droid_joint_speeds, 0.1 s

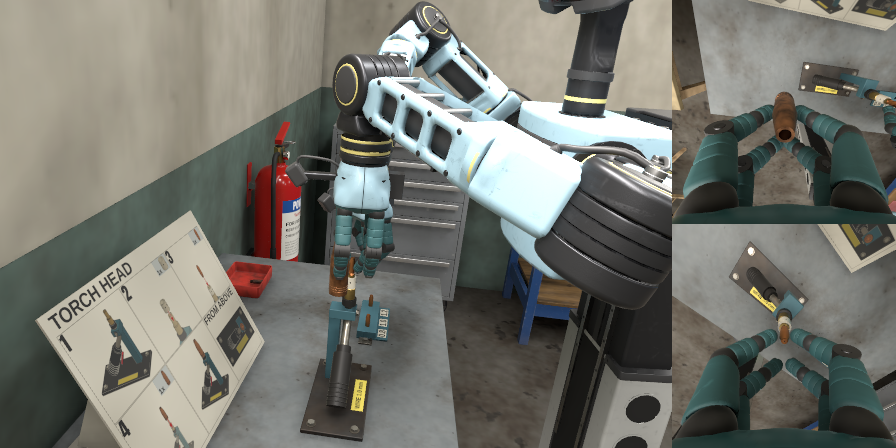R joints 132 5 -124 106 130 -58 130, 377 17 237, 0 0 -100, 57 -82 0, 12, tips 18 -14 131, 19 14 130, -19 9 129, -19 -9 129. L joints 106 63 -85 118 -75 103 -33, 400 237 326, 1 0 -100, 0 -100 0, 16, tips 18 17 129, 19 -16 130, -19 -5 130, -19 5 130. Torso joints 741. Base. Camera 435 858 602, -1 -94 -34, -100 -1 7

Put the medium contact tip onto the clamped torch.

[-0.31, 0.22, 0.24, -0.08, -0.35, -0.30, -2.06, 0.79, 0.000, 0.000, 0.000, 0.000, -0.023, -0.001, 0.000, 0.017, -0.001, 0.000, -0.015, -0.001, 0.00, 0.01, 0.00, 0.00, 0.00, 0.00, -0.01, 0.99, 0.000, 0.000, 0.000, 0.000, 0.000, 0.000, 0.000, 0.000, 0.000, 0.000, 0.000, 0.000, 0.001, 0.000, 0.000, 0.00]
